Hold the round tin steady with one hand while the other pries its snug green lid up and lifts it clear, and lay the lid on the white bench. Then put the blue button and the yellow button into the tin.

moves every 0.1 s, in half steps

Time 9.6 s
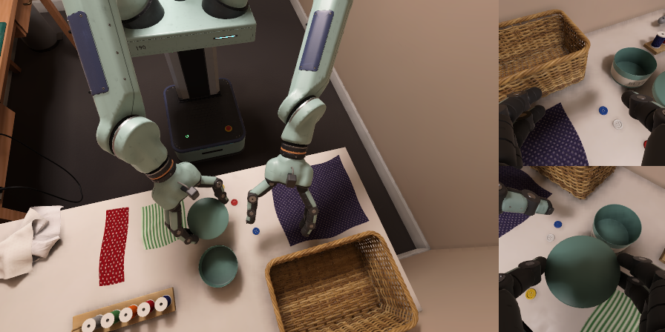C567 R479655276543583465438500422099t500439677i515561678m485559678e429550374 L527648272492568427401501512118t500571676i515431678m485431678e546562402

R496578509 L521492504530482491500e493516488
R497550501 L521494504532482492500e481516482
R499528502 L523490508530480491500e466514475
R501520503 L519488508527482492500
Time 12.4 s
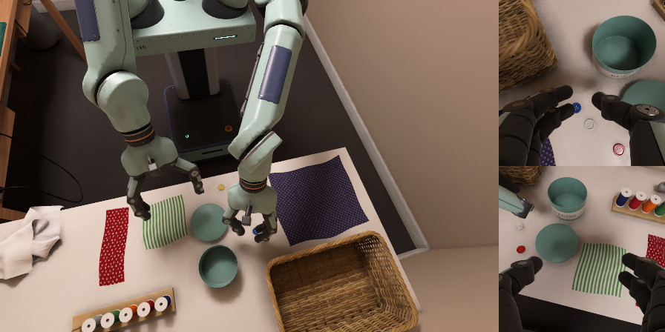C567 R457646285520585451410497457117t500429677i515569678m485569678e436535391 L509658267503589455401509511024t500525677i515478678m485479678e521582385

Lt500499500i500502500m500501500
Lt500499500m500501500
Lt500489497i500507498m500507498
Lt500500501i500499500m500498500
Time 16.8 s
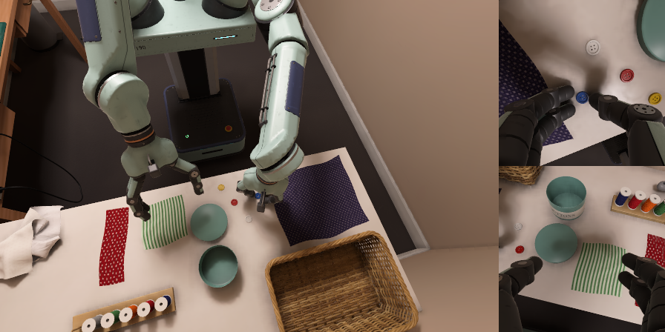C567 R457646285520585451410496457117t500429677i515569678m485569678e436535391 L516669296498600500401498513020t500522677i515480678m485479678e521592384

hold
hold
hold
Lt500498500i500501500m500502500
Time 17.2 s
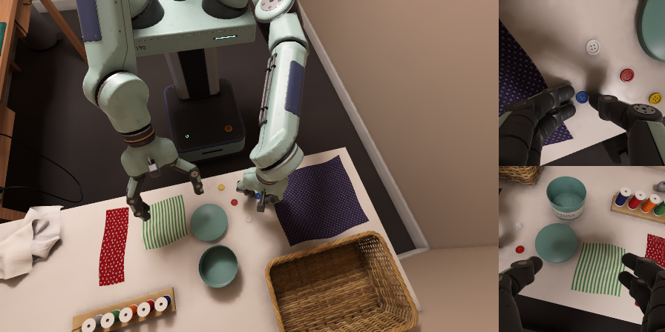C567 R457646285520585451410496457117t500429677i515569678m485569678e436535391 L516669296499600500401499513020t500522677i515480678m485479678e521592384

Lt500495500i500504500m500505500
hold
Lt500495500i500504500m500505500
Lt500495500i500504500m500505500
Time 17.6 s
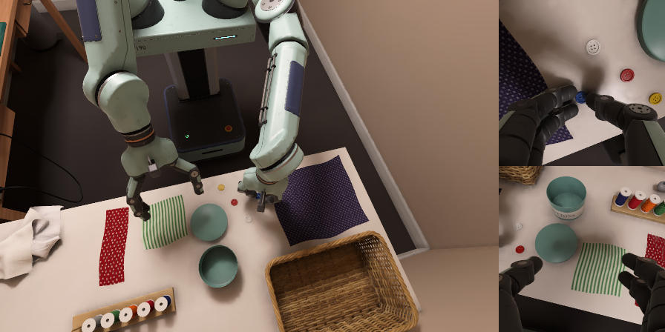C567 R457646285520585451410496457117t500429677i515569678m485569678e436535391 L516669296499600500401499513009t500516677i515484678m485484678e521592384

Lt500495500i500504500m500505500
Lt500495500i500504500m500505500
Lt500495500i500504500m500505500
Lt500495500i500505500m500505500
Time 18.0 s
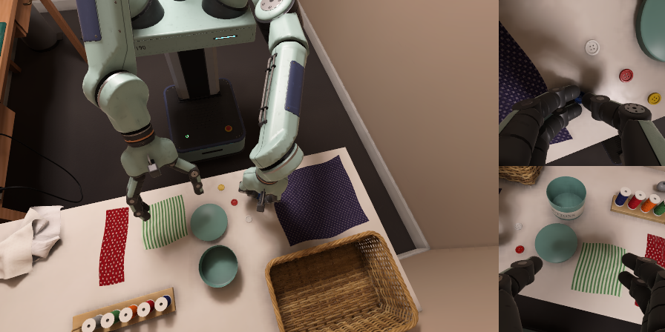C567 R457646285520585451410496457117t500429677i515569678m485569678e436535391 L516669296498600500401498513000t500510677i515489678m485490678e521592384

Lt500497500i500505500m500499500
Lt500499499i500501499m500501499
Lt500498498i500502498m500503498
L500502500m500503499
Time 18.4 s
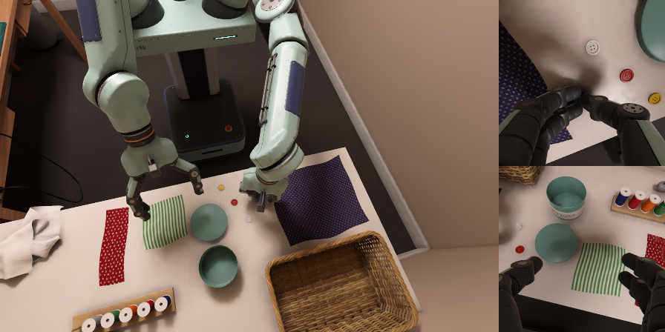C567 R457646285520585451410496457117t500429677i515569678m485569678e436535391 L516669296498600500401498513000t500508676i515490678m485491678e521592384

L500494500
L498482499
L492462490496500499500e505490503
L489450483490500501500e512482503
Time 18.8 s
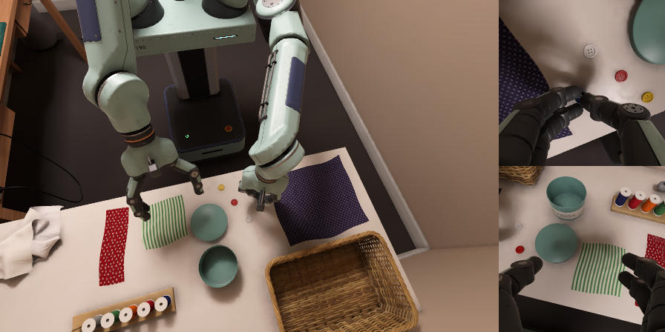C567 R457646285520585451410496457117t500429677i515569678m485569678e436535391 L515664294498600498401499513000t500509676i515490677m485491678e521591384

L493464486e508490506
Le499496502
R500498500
hold
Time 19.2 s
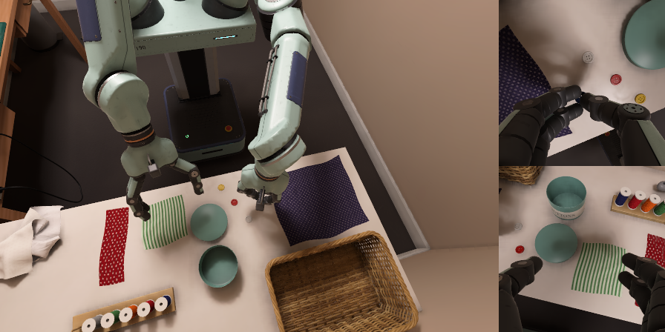C567 R457646285520585451410496457117t500429677i515569678m485569678e436535391 L514661293498600496401499513000t500509676i515490677m485491678e522589385

hold
Rt500503500i500496500m500497500 L483482472486500500500
Rt500507500i500493500m500494500 L467466445471500500500
Rt500510500i500490500m500491500 L459458432464500500500
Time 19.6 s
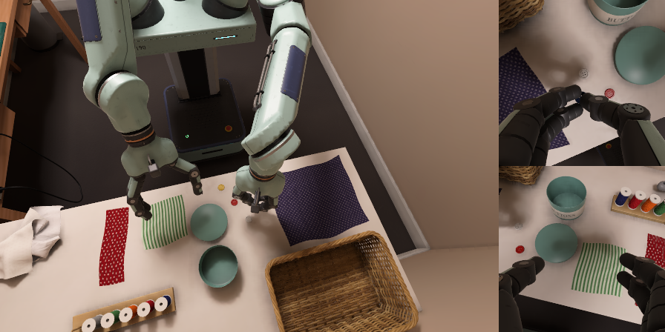C567 R457646285520585451410496457108t500434677i515564678m485565678e436535391 L510656285498599483401500513000t500509676i515490677m485491678e522587385

Rt500510500i500489500m500489500 L457464431463500502500
Rt500507500i500489500m500489500 L456474425463500502500
Rt500505500i500489500m500489500 L454484424463500502500
Rt500505500i500489500m500489500 L453494423461500501500
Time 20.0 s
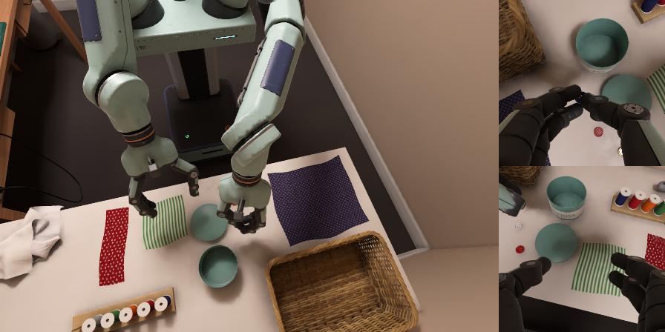C567 R457646285520585451410496457086t500443677i515551678m485551678e436535391 L501651269498591459401503512000t500509676i515490677m485491678e521584385

Rt500506500i500489500m500489500 L456502422461500501500
Rt500508500i500489500m500488500 L454508421463500502500
Rt500509500i500488500m500488500 L455510420462500503500
Rt500510500i500488500m500488500 L454512421460500502500
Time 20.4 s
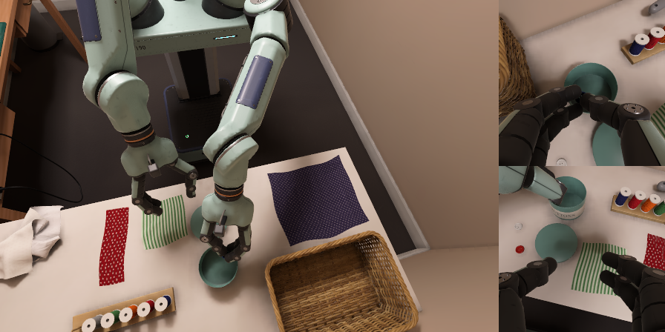C567 R457646285520585451410496457062t500453677i515537678m485537678e436535391 L492653253497578437401505511000t500509676i515490677m485491678e515590383

Rt500510500i500488500m500489500 L458512426464500500500
Rt500511500i500489500m500489500 L472508452476500501500
Rt500511500i500489500m500489500
Rt500511500i500495500m500494500 L501498496
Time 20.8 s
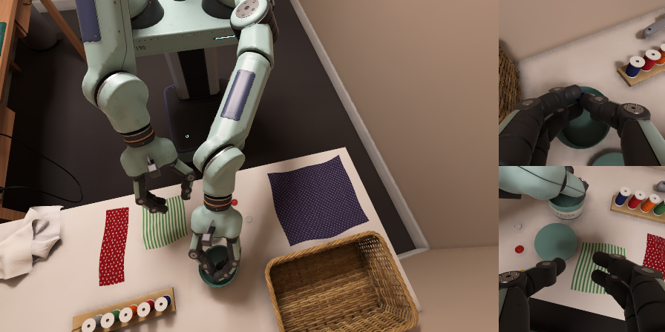C567 R457646285520585451410496457035t500466677i515523678m485524678e436535391 L487653244497569427401506510000t500509676i515490677m485491678e507596382

Rt500511500i500496500m500495500
Rt500504500i500499500m500499500 L498502499498500499500
Rt500510496i500490497m500490497
Rt500502500i500499500m500499500
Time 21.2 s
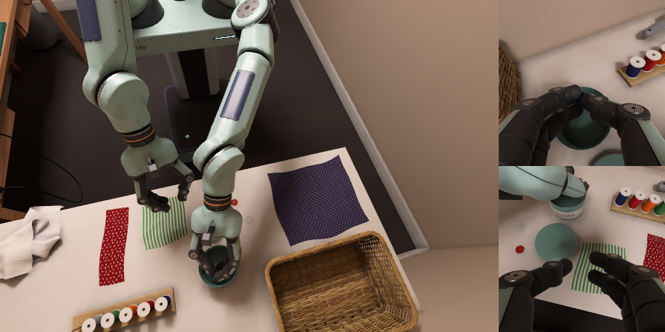C567 R457646285520585451410496457018t500477675i515517677m485518677e436535391 L487654244497568427401506510000t500509676i515490677m485491678e507596382

Rt500501500m500499500
Rt500509498i500494498m500494498 L500506500
Rt500501501i500502501m500502501 L500518500
Rt500504499i500497499m500498499 L502524501
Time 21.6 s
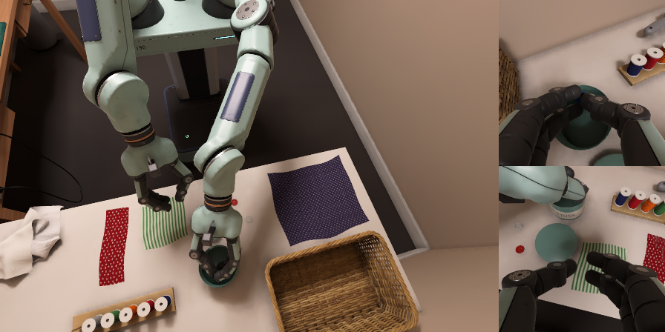C567 R457646285520585451410496457014t500480675i515517677m485517677e436535391 L487656244497568427401506510000t500509676i515490677m485491678e507597382

Rt500497501i500505501m500505501 L502520501
Rt500498501i500503501 L503510499
L500504500
hold
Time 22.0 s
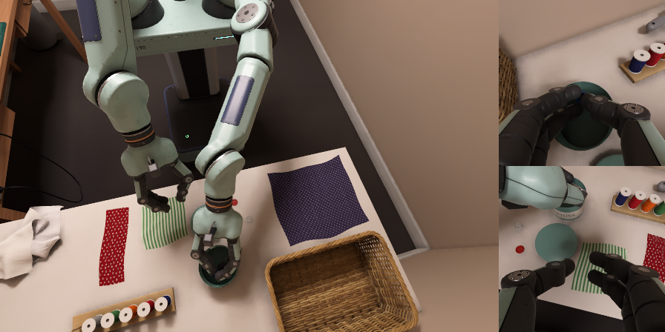C567 R457646285520585451410496457019t500478676i515520678m485520678e436535391 L487658244497568427401506510000t500509676i515490677m485491678e507599382

hold
L500500500
hold
R503502502502500501500 L500500500t500501500i500499500m500500499
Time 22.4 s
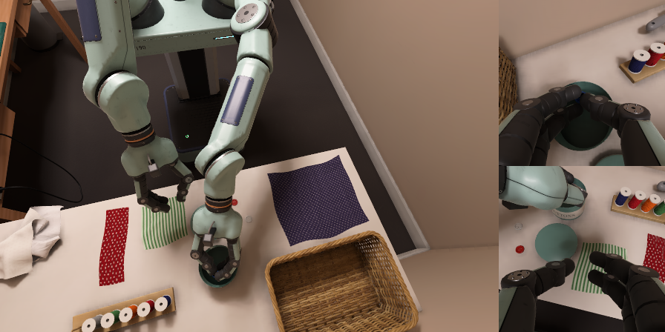C567 R457646285520585451410496457020t500478677i515520678m485520678e436535391 L487658244497568427401506510000t500509676i515490677m485491678e507599382

R508504506503500502500 L500498500t500506500i500495500m500495500
R511504505505500503500 L500496500t500510501i500493501m500492501
R509504504505500503500 Li500493501m500492501
R508504506504500501500 L500496500
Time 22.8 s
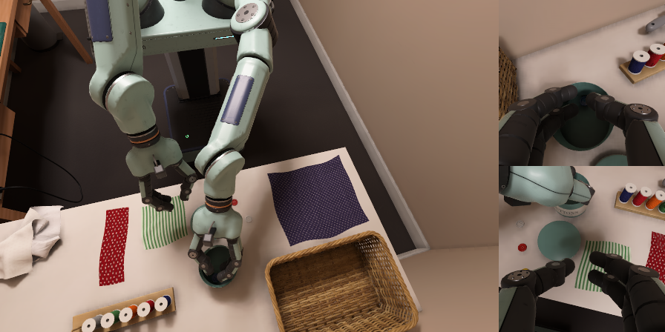C567 R459647286518587454410496457020t500478677i515520678m485520678e440537392 L487658244497568427401506510012t500518677i515483678m485484678e507599382

R510504507504498501500 L500494500i500498500
R510504507506498502500 L500480500
R513506506506500502500 L505462503
R521510509509498504500 L525446517503494502500
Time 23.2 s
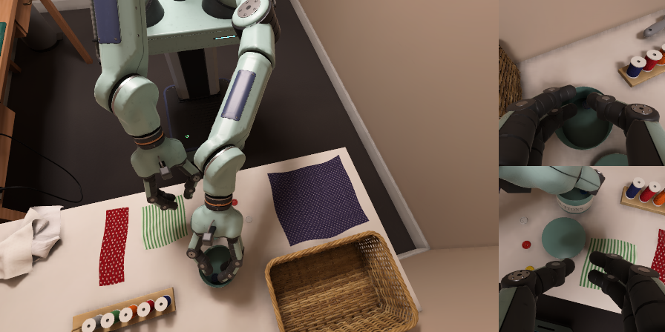C567 R462648288518589458410497456020t500478677i515520678m485520678e443539392 L488652245497568427401506510014t500519677i515482678m485482678e508596382

R529512514514498507500 L547440531505490503500
R536516519518498509500 L564438540506488502500
R541518522519498508500 L573438546508486503500
R539518521520496506500 L578448552508486506500
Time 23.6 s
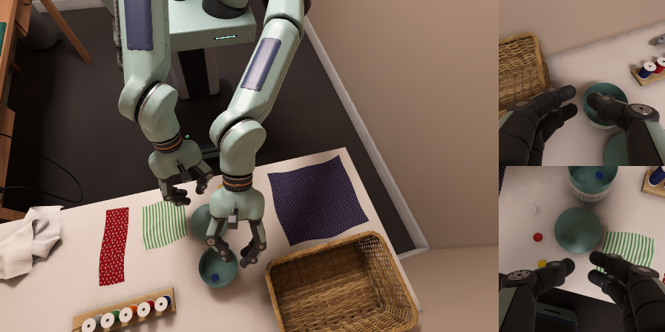C567 R469652292513595470411498454020t500478677i515520678m485520678e450546392 L502639253503571429400504500014t500519677i515482678m485482678e522580386

R540518519520496506500 L585466557508486506500
R540518519521498509500 L593488559508486503500
R542518520521498509500 L595500559508486503500
R539518521521496509500 L596508562509486504500
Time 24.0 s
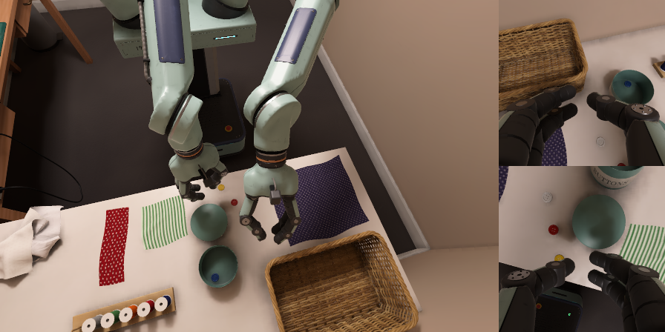C567 R478656297508599485412499452020t500478677i515520678m485520678e455555390 L521637266508574433400502490014t500519677i515482678m485482678e538569395

R539520521522496507500 L594512560508484506500
R542520520522496507500 L571512545507488504500e547486531
R540520519520498506500 L534506520e524500514
R531516516514498504500 L507502504
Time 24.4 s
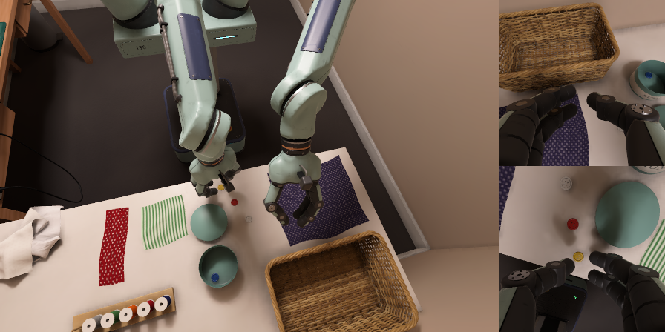C567 R486660301502600499413501450020t500478677i515520678m485520678e456567384 L533639273510576436401499484014t500519677i515482678m485482678e548565401

L497500501501500498500
R503500502503500499500
hold
hold
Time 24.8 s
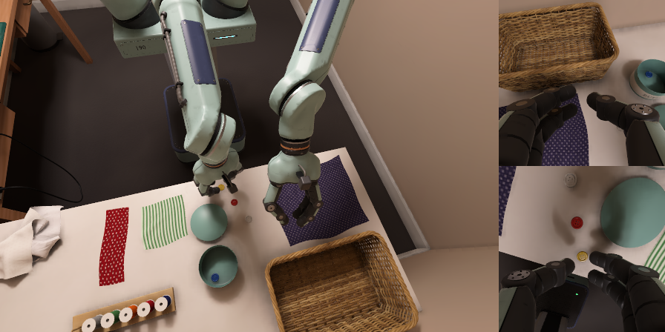C567 R487661302502600501413502450020t500478677i515520678m485520678e456570382 L533639274511577436401500484014t500519677i515482678m485482678e548565401

R500518500
R500532500
R500538500
R501528498
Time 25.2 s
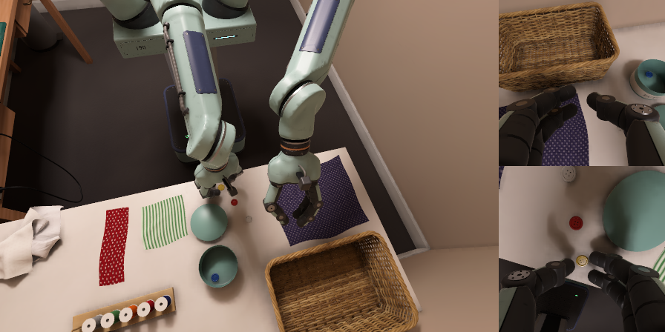C567 R487667302502600501413502450020t500478677i515520678m485520678e456573382 L533639273511577437401500484014t500519677i515482678m485482678e547565401

R502520501
R502516501
hold
hold
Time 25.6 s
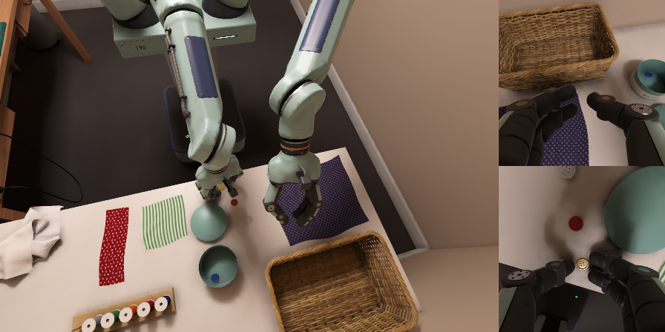C567 R487669302502600501413502450019t500478677i515520678m485520678e457574381 L533639274511577436401500484014t500519677i515482678m485482678e547565401

R500504500
hold
Ri500501500
Rt500503500i500497500m500498500
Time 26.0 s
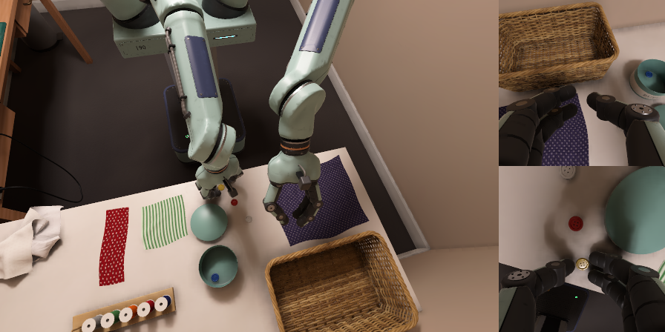C567 R487669302502600501413502450019t500478677i515520678m485520678e457574381 L533639274511577436401500484014t500519677i515482678m485482678e547565401

Rt500505500i500496500m500496500
Rt500505500
Rt500505500i500496500m500496500
Rt500505500i500496500m500496500
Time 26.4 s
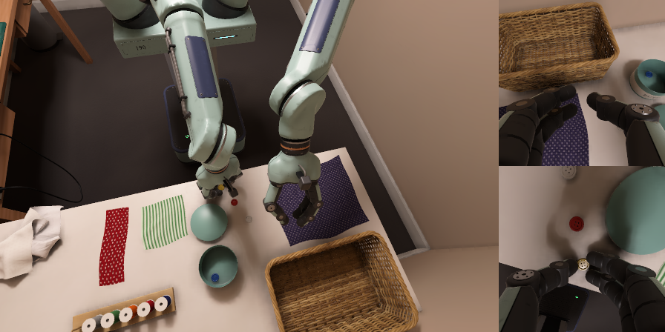C567 R487669302502600501413502450009t500484677i515515678m485516678e457575381 L533639274511577436401500484014t500519677i515482678m485482678e547565401

Rt500505500i500496500m500496500
Rt500505500i500496501m500496501
Rt500505500i500496501m500496501
Rt500505500i500495500m500495500
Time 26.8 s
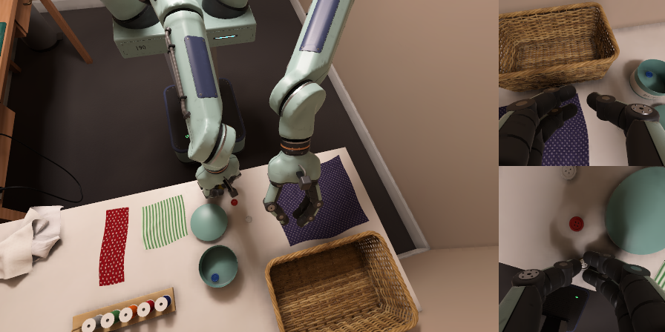C567 R487669302502600501413502450000t500489677i515510678m485511678e456574381 L533639274511577436401500484014t500519677i515482678m485482678e548565401

Ri500496500m500495500
Rt500502499i500498499m500498499
Rt500503498i500497498m500497498
R499500502
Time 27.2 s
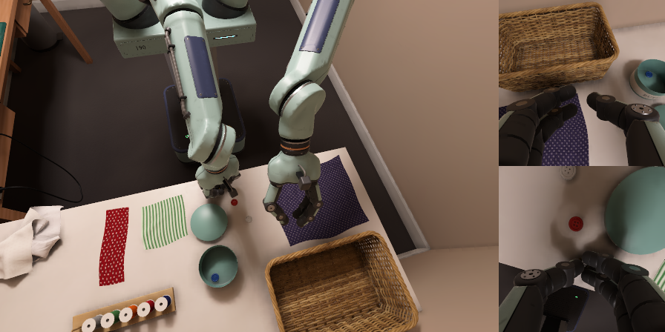C567 R487669302502600501413502450000t500492676i515509678m485510678e456574381 L533639274511577437401500484014t500519677i515482678m485482678e547565401

R499492502
R500474493497500501500
R501452481492500497500
R500452478492500497500e498482506
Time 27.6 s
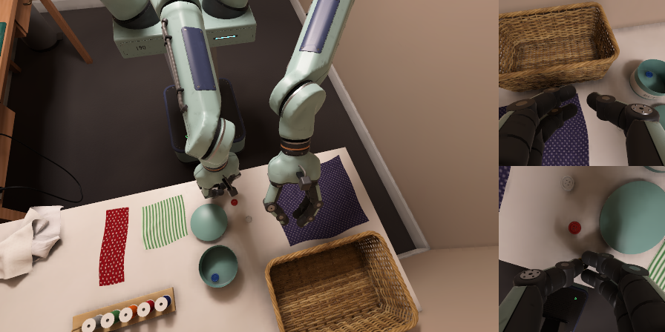C567 R487662299503600498413502450000t500491676i515509678m485509678e456572382 L533639274511577437401500484014t500519677i515482678m485482678e548565401

R499472487
hold
hold
hold
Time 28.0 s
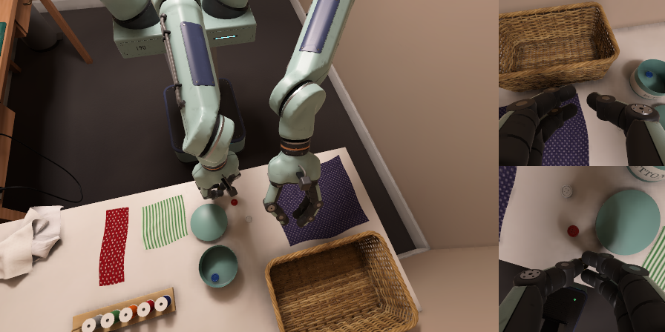C567 R487660298503600497413501450000t500491676i515509678m485509678e456571382 L533639274511577437401500484014t500519677i515482678m485482678e547565401

R502480465487500494500
R503464430474500488500
R502458410468500486500
R503464408468500486500
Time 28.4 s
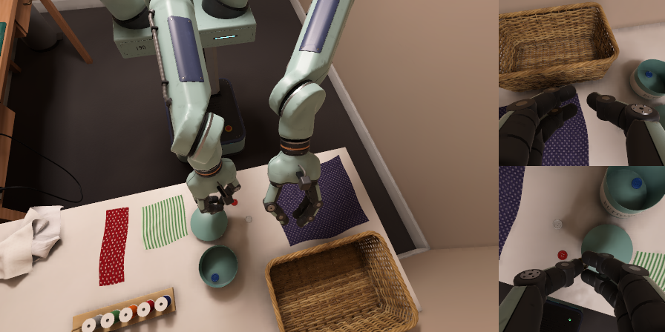C567 R488654284510598481414499450000t500491676i515509678m485509678e454569381 L533639274511577436401500484014t500519677i515482678m485482678e547565401

R504476404468500486500
R502490403468500486500
R503500401468500486500
R504504400467500485500
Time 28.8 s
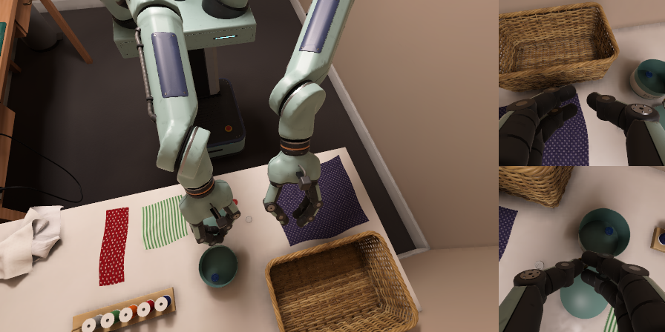C567 R489652263519590461413497450000t500491676i515509678m485509678e448573375 L533639274511577436401500484014t500519677i515482678m485482678e547565401

R503510398467502485500
R503512406468502486500
R502508439479500491500
R502502475
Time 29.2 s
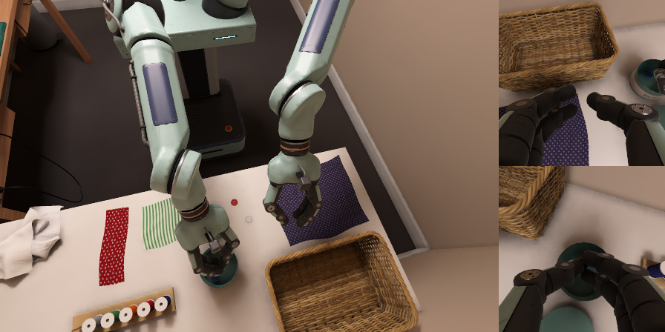C567 R489653247525581446413495451000t500491676i515509678m485509678e443584368 L533639273511577437401500484014t500519677i515482678m485482678e547565401

hold
hold
R500500500498500499500
hold
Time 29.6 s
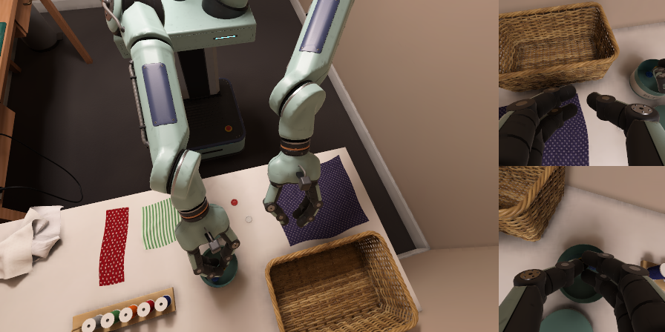C567 R489653247526580446413495451000t500491676i515509678m485509678e443584368 L533639273511577437401500484014t500519677i515482678m485482678e547565401

hold
hold
R500514500
R500526500
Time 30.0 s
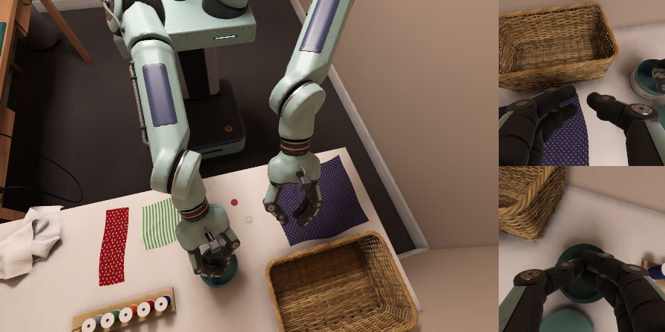C567 R490655247526580446413495451000t500491676i515509678m485509678e443584368 L533639274511577437401500484014t500519677i515482678m485482678e547565401

R500530500
R501520498
R500510500
hold
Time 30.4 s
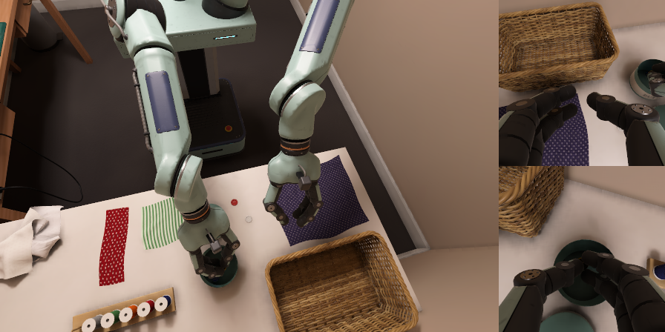C567 R490659247526580446413495451000t500491676i515509678m485509678e443587368 L533639274511577437401500484014t500519677i515482678m485482678e547565401

hold
hold
Rt500501499i500499499m500499499
R500498500t500497500i500503500m500503500
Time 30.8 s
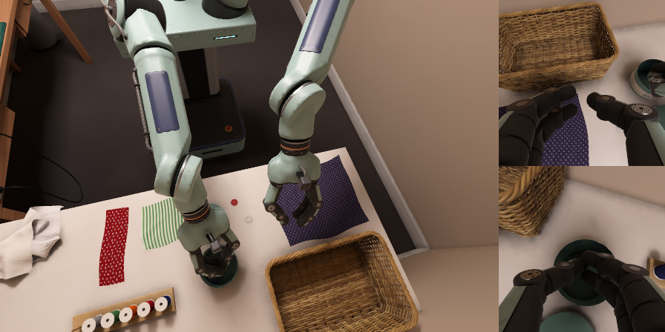C567 R490659247526580446413495451000t500491676i515509677m485509677e443587368 L533639274511577437401500484014t500519677i515482678m485482678e547565401

R500496500t500492500i500507500m500507500
Rt500490501i500509501m500508501
R500496500t500493501i500506501
R500494500
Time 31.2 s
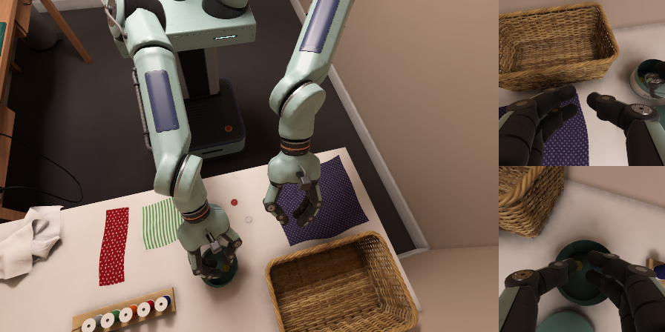C567 R490658247526580446413495451013t500482677i515517678m485517678e443587368 L533639274511577437401500484014t500519677i515482678m485482678e547565401

R500476500i500501500
R499460502
R499448502
R500452500
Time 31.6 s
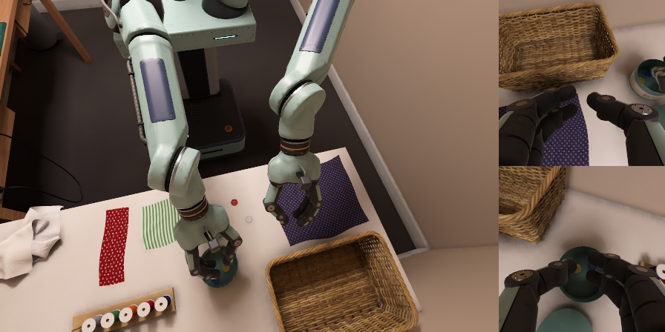C567 R490649247526580445413495451014t500481677i515517678m485517678e442583368 L533639274511577436401500484014t500519677i515482678m485482678e547565401

R500470500
hold
hold
hold
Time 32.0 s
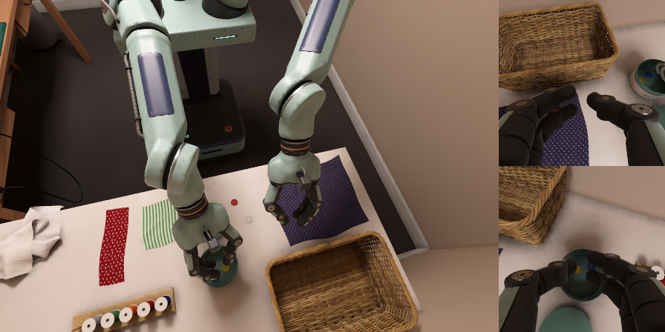C567 R490647247526580446413495451014t500481677i515517678m485517678e442581368 L533639274511577437401500484014t500519677i515482678m485482678e547565401

R490478515502500501500t500497500i500503500m500503500
R479454532t500493500i500507500m500507500e520422535
R475436546503502499500t500490500i500510500m500510500
R471436550504502501500t500489500i500511500m500511500
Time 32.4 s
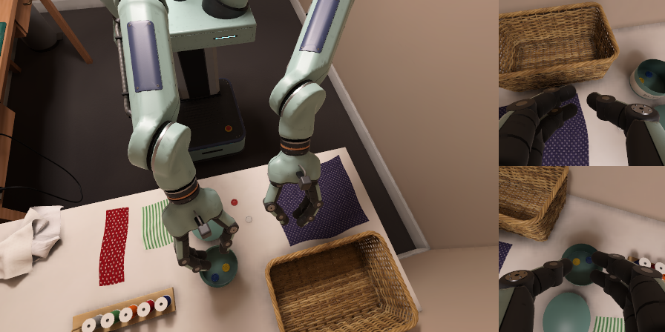C567 R485638254526580446413496452030t500473677i515525678m485525678e445568374 L533639274511577436401500484014t500519677i515482678m485482678e547565401

R470436549504502501500t500489500i500511500m500511500
R470436549504502501500t500489500i500511500m500511500
R479452539t500489500i500512500m500512500
R491476518t500489500i500512500m500512500
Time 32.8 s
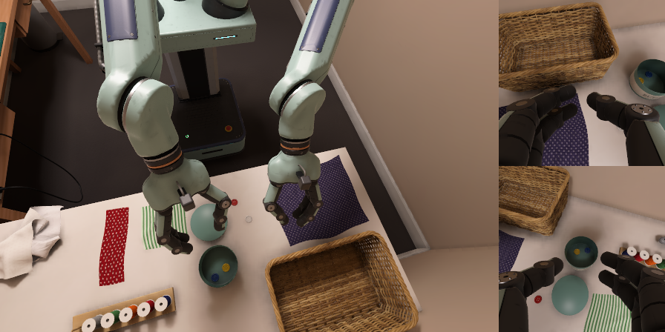C567 R480626263526581447412497452057t500459677i515539678m485539678e444550384 L533639274511576436401500484014t500519677i515482678m485482678e547565401

R496498502503500502500t500489500i500512500m500512500
Rt500489500i500511500m500511500
Rt500489500i500511500m500511500
hold
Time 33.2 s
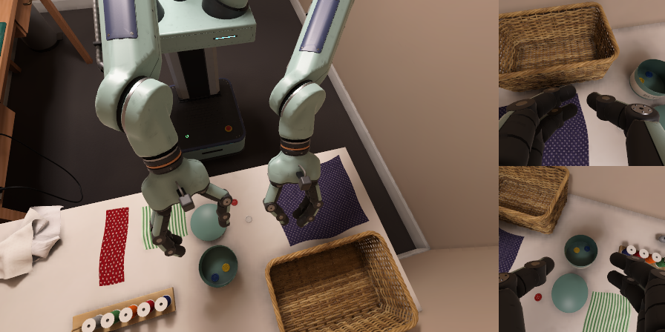C567 R480626263525582448412497452085t500446677i515553678m485553678e444551384 L533639274511577436401500484014t500519677i515482678m485482678e547565401

hold
R501500498
hold
hold
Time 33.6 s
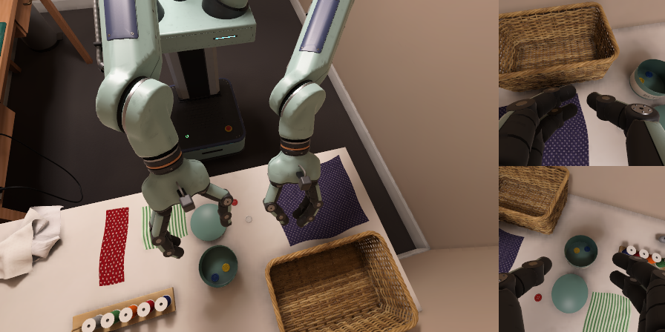C567 R480626263525582448412497452089t500443677i515555678m485555678e444551383 L533639274511577437401500484014t500519677i515482678m485482678e547565401

hold
hold
hold
hold
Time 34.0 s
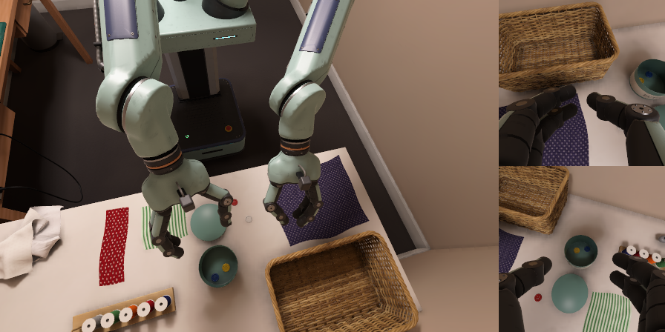C567 R480627263525582449412497452089t500443677i515555678m485555678e444551383 L533639274511577437401500484014t500519677i515482678m485482678e547565401

hold
hold
hold
hold
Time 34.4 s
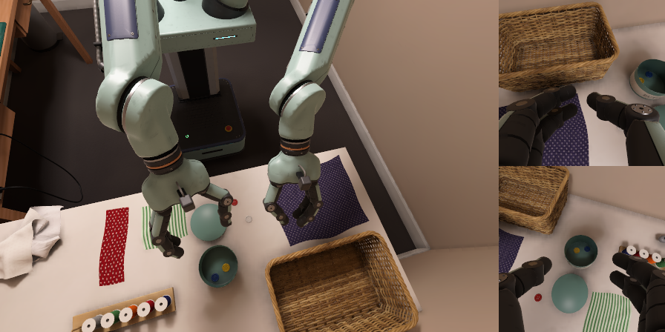C567 R480627263525582449412497452089t500443677i515555678m485555678e444551383 L533639274511577437401500484014t500519677i515482678m485482678e547565401

hold
hold
hold
hold
